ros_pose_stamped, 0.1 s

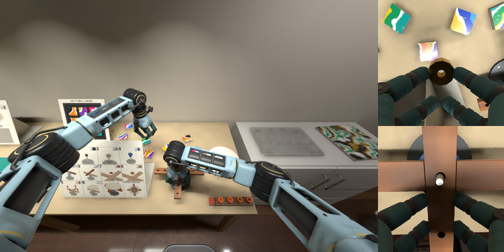R 399 51 100, 0 -1 -100, -2 -100 1, 23, tips 19 -20 130, 19 20 130, -19 20 130, -19 -19 130. L 592 224 207, 0 1 -100, -34 -94 -1, 25, tips 18 21 131, 19 -20 131, -19 -10 128, -19 9 128. Base. Head 0 43. Camera 137 2 697, 73 0 -68, 0 -100 0
right_pose: {position: {x: 0.3995, y: 0.0505, z: 0.1003}, orientation: {x: 1.000, y: -0.010, z: 0.002, w: 0.003}}
right_gripper: {position: 0.0232}
right_thumb: {thumb_x: 0.0185, thumb_y: -0.0197, thumb_z: 0.1298}
right_index: {index_x: 0.0186, index_y: 0.0197, index_z: 0.1301}
right_middle: {middle_x: -0.0186, middle_y: 0.0199, middle_z: 0.1304}
right_ring: {ring_x: -0.0186, ring_y: -0.0195, ring_z: 0.1305}
left_pose: {position: {x: 0.5921, y: 0.2242, z: 0.2070}, orientation: {x: -0.985, y: 0.174, z: 0.000, w: 0.003}}
left_gripper: {position: 0.0245}
left_thumb: {thumb_x: 0.0185, thumb_y: 0.0206, thumb_z: 0.1314}
left_index: {index_x: 0.0186, index_y: -0.0201, index_z: 0.1310}
left_middle: {middle_x: -0.0186, middle_y: -0.0098, middle_z: 0.1279}
left_ring: {ring_x: -0.0186, ring_y: 0.0085, ring_z: 0.1278}
base: {forward: 0.0000, left: 0.0000, turn_left: 0.000}
head: {pan: 0.001, tilt: 0.750}

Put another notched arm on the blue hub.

right_pose: {position: {x: 0.3998, y: 0.0502, z: 0.1000}, orientation: {x: 1.000, y: -0.011, z: 0.002, w: 0.003}}
right_gripper: {position: 0.0085}
right_thumb: {thumb_x: 0.0185, thumb_y: -0.0037, thumb_z: 0.1238}
right_index: {index_x: 0.0186, index_y: -0.0082, index_z: 0.1171}
right_middle: {middle_x: -0.0186, middle_y: -0.0091, middle_z: 0.1164}
right_ring: {ring_x: -0.0186, ring_y: 0.0085, ring_z: 0.1165}
left_pose: {position: {x: 0.5924, y: 0.2243, z: 0.2070}, orientation: {x: -0.985, y: 0.174, z: 0.000, w: 0.004}}
left_gripper: {position: 0.0097}
left_thumb: {thumb_x: 0.0185, thumb_y: 0.0156, thumb_z: 0.1294}
left_index: {index_x: 0.0186, index_y: -0.0111, index_z: 0.1280}
left_middle: {middle_x: -0.0186, middle_y: -0.0132, middle_z: 0.1288}
left_ring: {ring_x: -0.0186, ring_y: 0.0119, ring_z: 0.1286}
